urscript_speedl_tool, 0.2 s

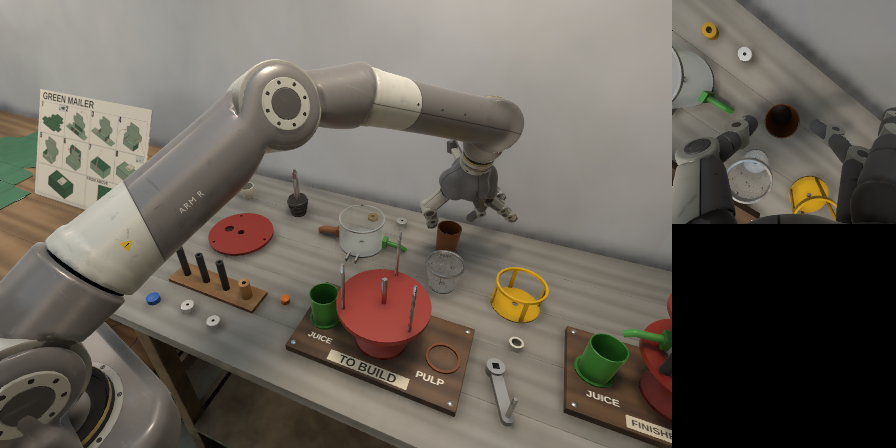R 253 556 728, -2 95 30, 99 -3 16, 71, tips 0 -48 176, 30 124 157, 0 46 178, -30 125 157. Base. Camera 658, -2 61 79, 100 3 0

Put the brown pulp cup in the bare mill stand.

speedl(in_tool([-0.014, -0.004, 0.035, 0.00, 0.00, 0.00]), a=5)
rq_move(135)
set_thumb([0.000, 0.000, 0.000])
set_index([0.000, 0.000, 0.000])
set_middle([0.000, 0.000, 0.000])
set_ring([0.000, 0.000, 0.000])
set_base([0.000, 0.000, 0.00])
